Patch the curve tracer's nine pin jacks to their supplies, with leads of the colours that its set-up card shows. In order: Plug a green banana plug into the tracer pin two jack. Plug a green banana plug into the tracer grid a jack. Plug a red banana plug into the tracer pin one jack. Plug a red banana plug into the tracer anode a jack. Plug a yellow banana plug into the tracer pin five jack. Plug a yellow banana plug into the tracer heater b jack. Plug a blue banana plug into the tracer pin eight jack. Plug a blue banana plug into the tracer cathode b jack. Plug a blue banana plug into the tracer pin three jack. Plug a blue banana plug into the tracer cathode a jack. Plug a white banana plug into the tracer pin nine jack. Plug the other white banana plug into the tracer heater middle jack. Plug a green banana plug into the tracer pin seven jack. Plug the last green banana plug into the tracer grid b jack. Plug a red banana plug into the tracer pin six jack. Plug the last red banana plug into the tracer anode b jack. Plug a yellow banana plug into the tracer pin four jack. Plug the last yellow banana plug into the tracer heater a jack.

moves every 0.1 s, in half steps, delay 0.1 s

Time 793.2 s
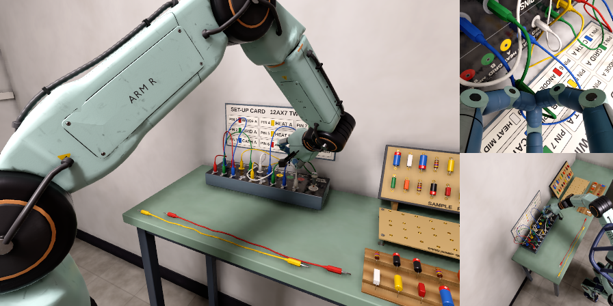C521 R544573447482549586487413547000t500491631i508501634m493501634e500486357

R504530506
R504530506497502501500
R502530505497502501500
R502526505
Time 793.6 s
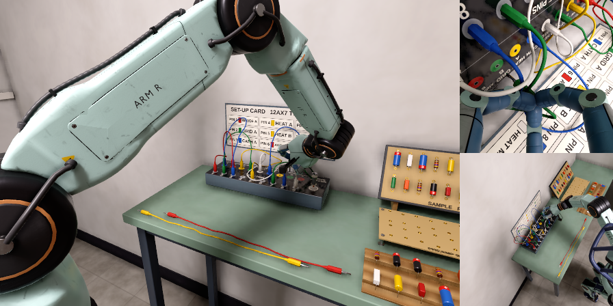C521 R545578448482550585487413548000t500491631i508501634m493501634e502489358

R504520508
R504516512
R504508512500500500500
R505506510
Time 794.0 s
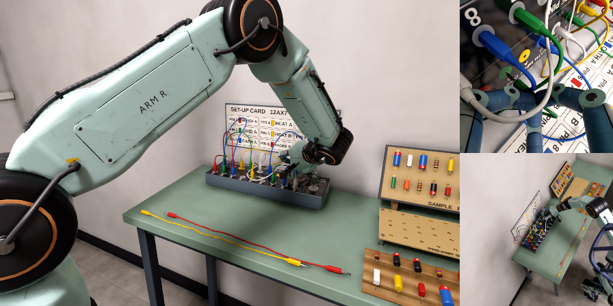C521 R545583449482550584487414549000t500491631i508501634m493501634e503493360

R503506510
R503506510
R501506504
R499506497
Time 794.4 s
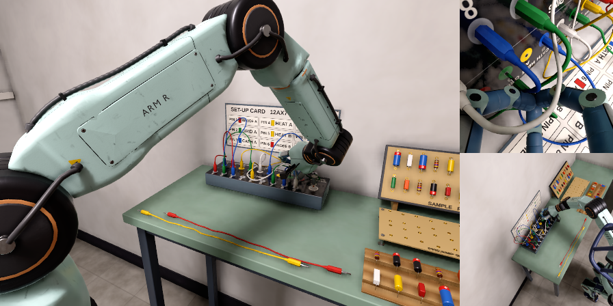C521 R546584451482551584487414549000t500491631i508501634m493501634e504495361

R499508497
R501506498
hold
hold
